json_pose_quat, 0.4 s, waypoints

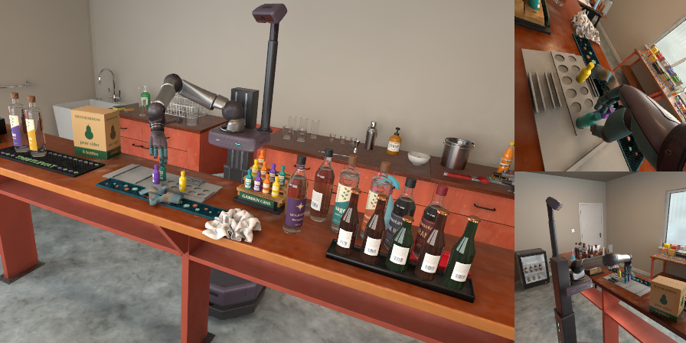R 544 -107 102, 0 0 -100, 76 65 0, 27, tips 15 25 125, 24 68 126, 7 67 125, -10 40 66, -22 39 60. Base. Camera 1826 819 674, -88 -32 -35, -37 92 9
{"arm": {"position": [0.544, -0.107, 0.102], "rotation": [0.000, 0.419, 0.908, 0.001], "gripper": 0.027, "thumb": [0.015, 0.025, 0.125], "index": [0.024, 0.068, 0.126], "middle": [0.007, 0.067, 0.125], "ring": [-0.010, 0.040, 0.066], "little": [-0.022, 0.039, 0.060]}, "base": [0.000, 0.000, 0.000]}

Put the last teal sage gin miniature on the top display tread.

{"arm": {"position": [0.544, -0.107, 0.100], "rotation": [-0.001, 0.420, 0.907, 0.001], "gripper": 0.017, "thumb": [0.015, 0.031, 0.125], "index": [0.024, 0.062, 0.126], "middle": [0.007, 0.062, 0.125], "ring": [-0.010, 0.041, 0.066], "little": [-0.021, 0.039, 0.059]}, "base": [0.000, 0.001, 0.000]}
